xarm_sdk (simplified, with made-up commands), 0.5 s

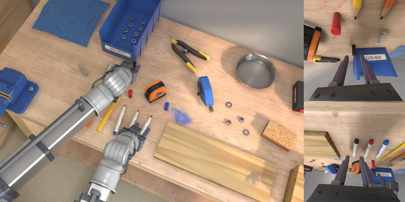R 629 -184 48, 66 -7 -74, 11 99 0, 31. L 840 -61 63, 73 5 -68, -7 100 0, 37. Camera 216 -317 1162, 42 11 -90, 36 -93 5
right.set_servo_cartesian([629.4, -184.0, 47.6, -180.0, 41.8, 173.9])
right.set_gripper_position(332)
left.set_servo_cartesian([839.7, -60.8, 63.1, 180.0, 47.2, -175.9])
left.set_gripper_position(389)

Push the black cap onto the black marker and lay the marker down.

right.set_servo_cartesian([631.2, -184.3, 40.1, -180.0, 39.1, 173.4])
left.set_servo_cartesian([848.7, -60.0, 52.9, 179.8, 43.4, -176.0])
